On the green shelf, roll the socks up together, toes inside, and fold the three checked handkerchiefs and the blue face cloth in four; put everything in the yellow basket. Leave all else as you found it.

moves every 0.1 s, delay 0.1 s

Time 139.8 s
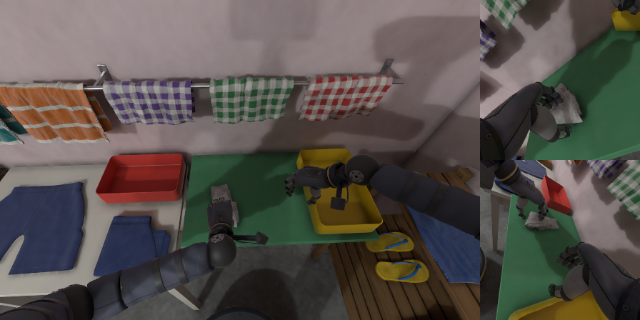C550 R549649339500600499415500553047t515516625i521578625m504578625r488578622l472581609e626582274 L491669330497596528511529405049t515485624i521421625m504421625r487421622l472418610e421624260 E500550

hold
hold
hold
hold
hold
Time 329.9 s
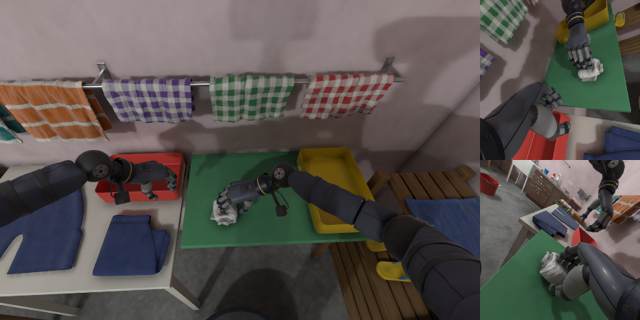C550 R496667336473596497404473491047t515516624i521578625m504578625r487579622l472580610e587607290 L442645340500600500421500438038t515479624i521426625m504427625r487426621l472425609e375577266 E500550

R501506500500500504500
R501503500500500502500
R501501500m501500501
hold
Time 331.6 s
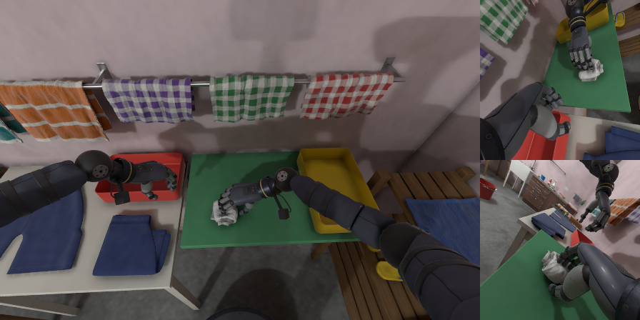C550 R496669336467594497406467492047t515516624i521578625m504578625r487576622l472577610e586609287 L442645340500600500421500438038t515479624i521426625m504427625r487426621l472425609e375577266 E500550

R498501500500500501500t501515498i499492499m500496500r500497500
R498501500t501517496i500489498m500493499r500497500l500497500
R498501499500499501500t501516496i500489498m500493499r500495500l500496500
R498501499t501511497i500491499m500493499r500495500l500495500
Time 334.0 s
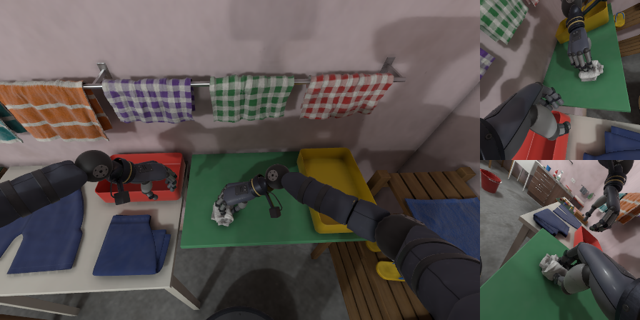C550 R493668335477597498403477491009t516539622i521562625m503564625r487559622l473561609e584607291 L442645340500600500421500438038t515479624i521426625m504427625r487426621l472425609e375577266 E500550

R501502500500500496500t502516494m501493498r500498499l500498500
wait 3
Rr500499500
hold
hold
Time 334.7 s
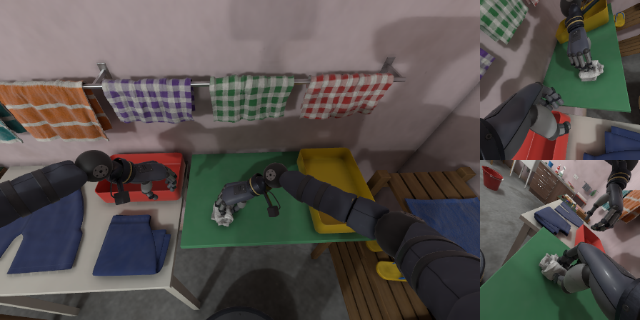C550 R493668335480598498402480490009t516539623i522562625m504563625r487558622l472559609e584606292 L442645340500600500421500438038t515479624i521426625m504427625r487426621l472425609e375577266 E500550

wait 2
R502500500
R502496500
R502492500i499487496
R502488500r500499500
R502486500t501517493m500493498
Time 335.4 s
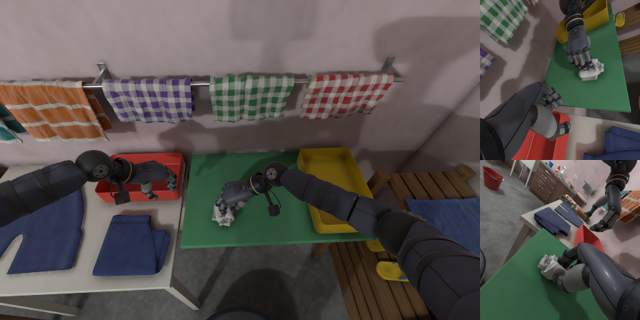C550 R494666335481598498402480490008t516539623i522562625m504562625r487557622l472559609e585605292 L442645340500600500421500438038t515479624i521426625m504427625r487426621l472425609e375577266 E500550

R503486500
R504486500r500499500l500499500e509492503
R505487499e509491503
R506487499r500499500
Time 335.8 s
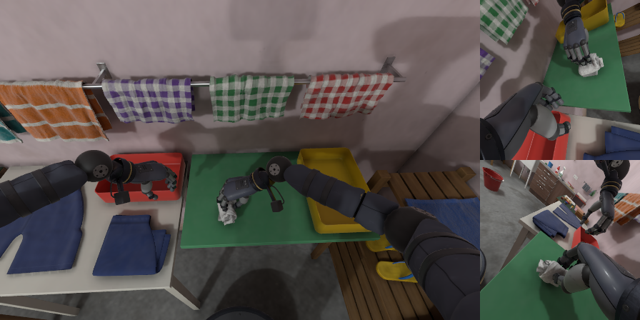C550 R495660335481598498402481491008t516539623i522561625m504562625r487557622l472558609e588602293 L442644340500600500421500438038t515479624i521426625m504427625r487426621l472425609e375577266 E500550

R507488500
R506488500i499487496
R507488500
R507487499
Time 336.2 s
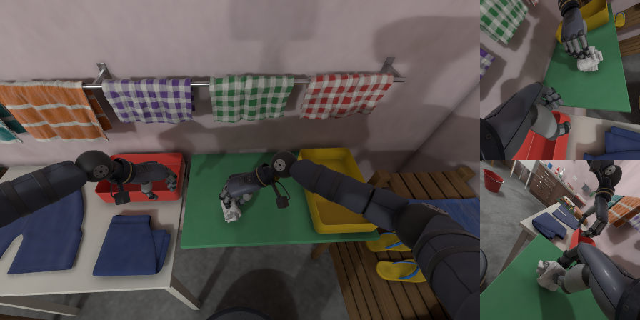C550 R498655335481598498402481490008t516539623i522561625m504562625r487556622l472558609e592600294 L442645340500600500421500438038t515479624i521426625m504427625r487426621l472425609e375577266 E500550

R506488499t501518493r500499500
R505490500
R504493500l500499500
R502497500m500493497
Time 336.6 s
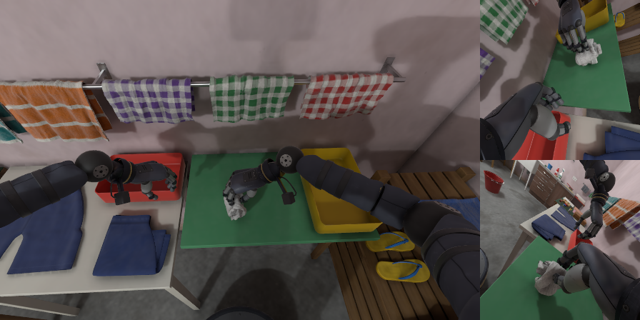C550 R500650335481598498402481490008t516538623i522561625m504562625r487556622l472558609e595598294 L442645340500600500421500438038t515479624i521426625m504427625r487426621l472425609e375577266 E500550

hold
Rt502519492
hold
hold
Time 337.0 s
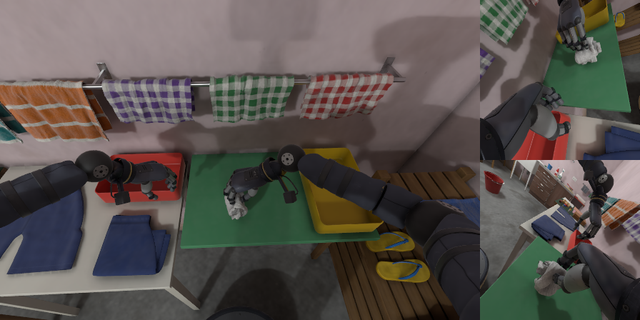C550 R501649335481598498402481490008t516538623i522561625m504561625r487556622l472557609e595598293 L442645340500600500421500438038t515479624i521426625m504427625r487426621l472425609e375577266 E500550

hold
hold
Rr500499500
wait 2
R503497499
R507493499
R512489500500501499500
R515485499
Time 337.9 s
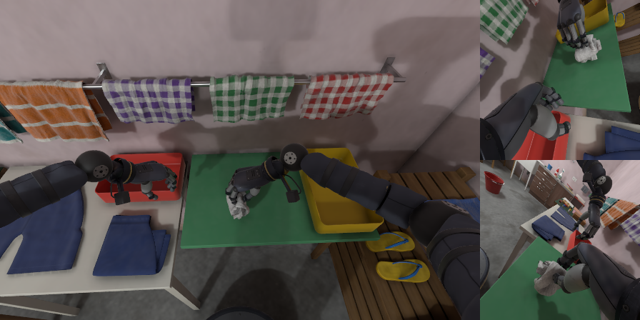C550 R503647335481598498402481491008t516538623i522561625m504561625r487556622l472557609e597597293 L442645340500600500421500438038t515479624i521426625m504427625r487426621l472425609e375577266 E500550

R517484499500501499500
R518483499500502500500
R518484499
R519485499500501499500
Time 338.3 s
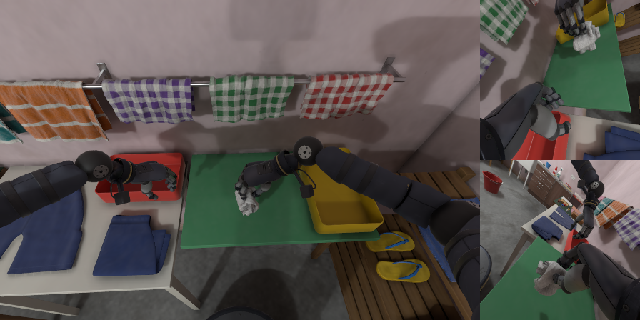C550 R511640334482598499402482493008t516538623i522561625m504561625r487556622l472557609e604593291 L442645340500600500421500438038t515479624i521426625m504427625r487426621l472425609e375577266 E500550

R520486499
R521488499500501499500
R524491499
R527494500
